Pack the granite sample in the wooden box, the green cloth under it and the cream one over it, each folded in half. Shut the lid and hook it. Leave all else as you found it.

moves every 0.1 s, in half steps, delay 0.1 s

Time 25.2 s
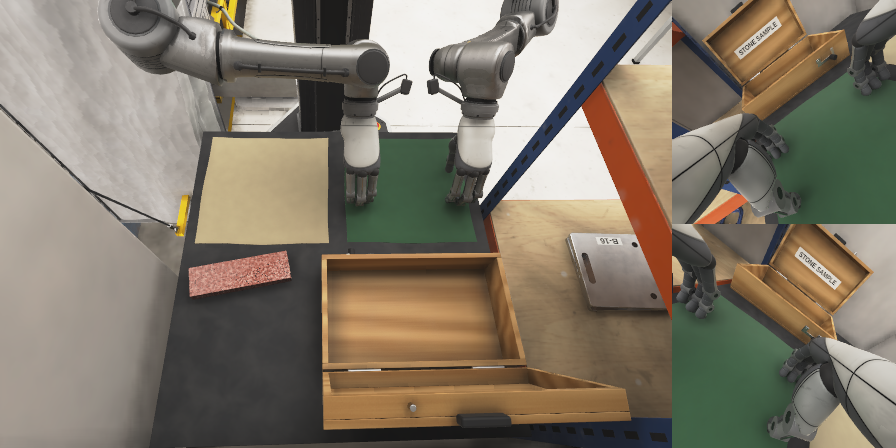C563 R519663358500600499502499400059t512513634i525589635m506589635r489590631e433592378 L565663358500600499499501600059t512487634i525412635m506411635r489411631e615632455

R500506503 L498504501
hold
R500504503
hold
Rt500502500i500498500m500498500r500498500 Lt500498500i500502500m500501500r500502500
R498504501497500500500t500504500m500499500r500495500 L498504501t500495500r500505500
R499504498t501511500i500494500m500497500r500494500 L499504498498500501500t501489500i500506500m500503500r500506500
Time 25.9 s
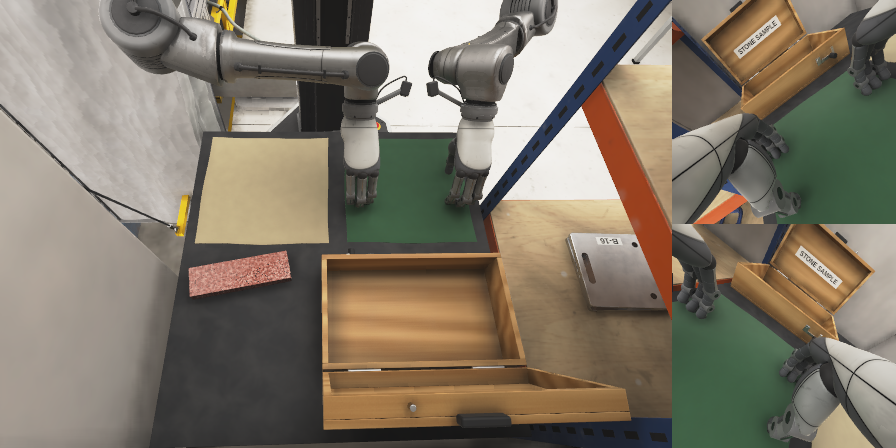C563 R519663358500600499502499400059t512513634i525589635m506589635r489589631e433592378 L565664358500600499499501600059t512487634i525412635m506412635r489411631e614632456

R499504496t501518498i500491499m500495499 L498504497t501482498i499509499m500505499
Rt501520498i500491499m500495499r500497500 L499504496t501480497i499509499m500505499r500503500
R500506493t501519497i499493499m500494499r500496500 L500506493497500500500t501481497i500507499m500505499r500504500
R498506491t501512498i500496500m500495500r500494500 L500504493t500489499m500505500r500505500
R498504491496502501500t501513498i500496500m500495500r500495500 L499502496t500490498i500505499m500506500r500506500
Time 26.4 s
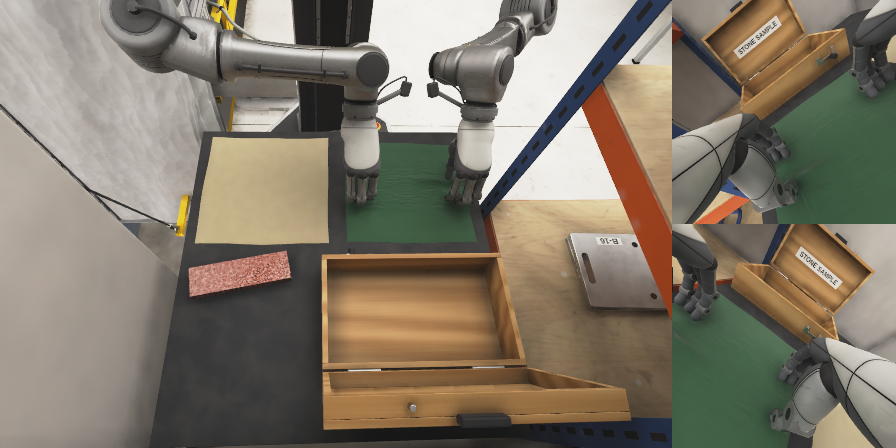C563 R519664357500600499502499400040t514523633i524577634m506582634r489582631e433592378 L565664357499600498499502600036t515472632i524423634m506418634r489418631e614632455

R498504491t500508499i500498500r500496500 L500504493t500489498i500505499m500505500r500505500
R500504493497500500500t500512498i500495499m500495500r500496500 L500504493497500500500t500490498i500505500m500504500r500504500
R498504494t500512498i500495499r500496500 L500502493t500492499i500504500m500503500r500504500
R498506494497500500500t501514497i500495499m500496499r500497500 L499502496t499495499i500503500m500503500r500504500
R498504494t500511498i500496500m500496500r500496500 L499502496t499495499i500503500m500503500r500504500
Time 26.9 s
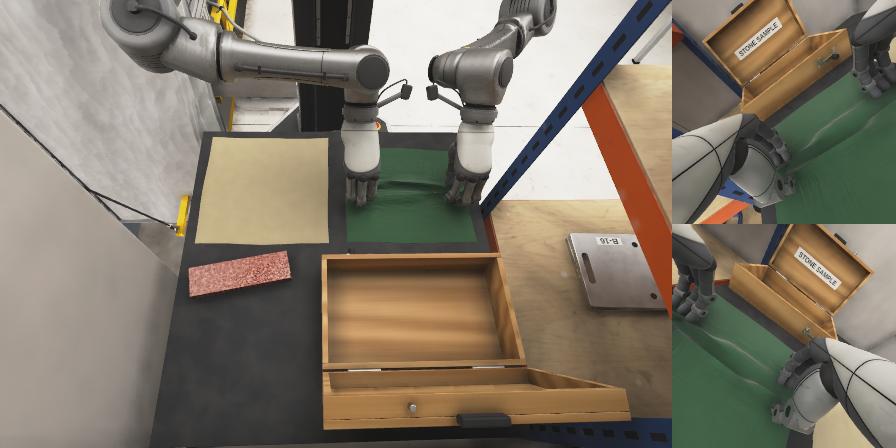C563 R519664355500600498502498400024t516532632i524571634m506575634r489574631e434592378 L565664356499600497499503600019t517463631i524431634m506426634r489426631e614632455

R500504493497500500500t500510498i500496500 L501502494t499497500r500503500
R500504493t500508498m500497500r500497500 L501502494497500500500t499496500i500502500m500503501r500503500
R499504496497500500500t500507499i500497500m500497500r500496500 L501502494t499495499i500502500r500503500
R499502496t499505499i500497500m500497500 L501502494t500494499i500503500m500503500r500503500
R499502496497500500500t499504499i500498500r500497500 L501504494t500494499i500504500m500503500r500503500
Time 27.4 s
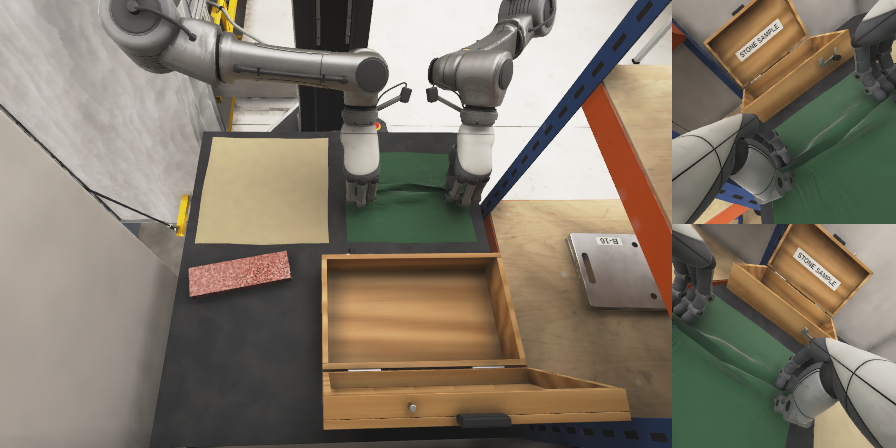C563 R519664354500600496502496400007t518543631i524564633m506569633r489569631e434592378 L565664354499600496499504600010t517459631i524435633m506431634r489432631e613632454

R500502493t499505499i500497500m500497500r500497500 L499502496t499495499i500503500m500502500r500503500
Rt499506498r500497500 L499502496t499494498i500503499m500502500r500503500
R498502494t500506498i500498499m500498500 L501502494t500494498i500503499m500502500r500503500
R498502494t500506498i500497499m500498500r500497500 L501502494t500494498i500503499m500502500
R500502493t500506498 L501502494t500494498
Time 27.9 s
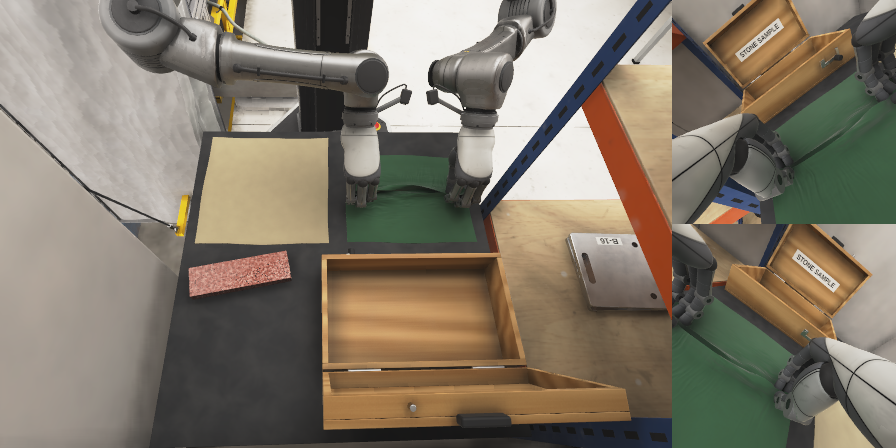C563 R519664353500600495502495400002t518545631i524561633m506564633r489564631e434592378 L565664353499600496499504600002t518455631i524439633m506436633r489436631e613632453

R498502494t500506498 L501502494t500494498
R498502494t500507498m500499500 L501502494t500494498i499503499m500501500r500501500
R498502494t500507498 L500502493t500493498
R500502493t500507498i499497499r500499500 L501502494t500493498
Rt500507498i499496499m500499500 Lt500493498i500504500m500501500r500501500
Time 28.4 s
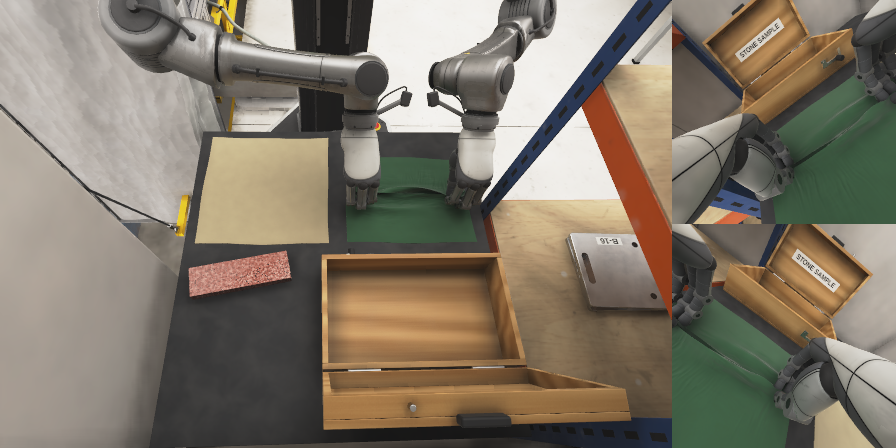C563 R519664351500600495502495400000t518545631i525561633m506563633r489562631e434591377 L565664352500600496499504600001t518455631i524439633m506437633r489438631e613632452

Rt500507498 Lt500493497
Rt500508498r500499500 Lt500492497m500502500r500501500
Rt500508498m500498500 L500504500t500492497i499504498r500501500
Rt500508497i499495499r500499500 Lt500491497i499504498r500501500
Rt500508497r500499500 L500504500t500491497i499505499r500501500
Rt500509497i499494498m500498499r500499500 Lt500491497
R497504500t500509497r500499500 Lt500491497m500502500
Rt500510497m500498500r500499500 Lt500490497r500501500
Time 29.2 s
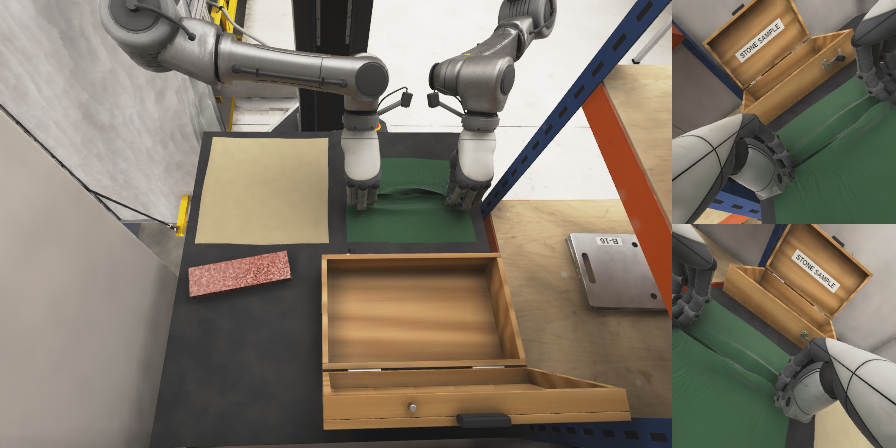C563 R519664351501600495502495400000t518545632i524560634m506561634r489559631e434591377 L565664351499600495499505600000t518456632i524441634m506439634r489440631e613632452

Rt500510497 Lt500490497i500505498
Rt500510496i500494498 L500504500t500489496i500506498m500502499r500502500
R499502498t500510496m500497499r500499500 L500502500t500489496
R499500498t500510496 L500500500t500489496
R497498500t500510496 L500498500t500489496
R498494501t500510496i499493498 L500494500t500489496
R498488501t500510497 L500488503t500490496m500503499
